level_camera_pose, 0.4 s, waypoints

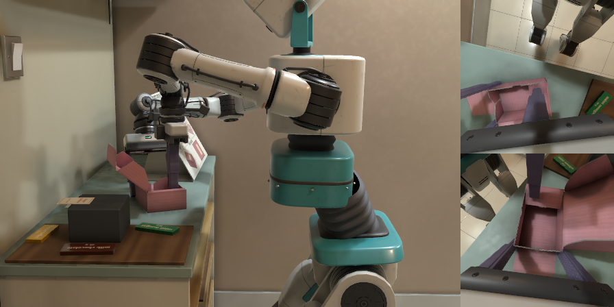R -217 395 1464, 16 89 -42, -93 0 -36, 103. L -148 348 1357, 0 100 -1, 36 0 -93, 0. Base. Camera 412, 0 19 98, 100 -1 0
R446599616516589458407500464103 L463587589500600499536500407000 B500500500

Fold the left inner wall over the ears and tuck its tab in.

R446599616516589457407500464098 L463593590
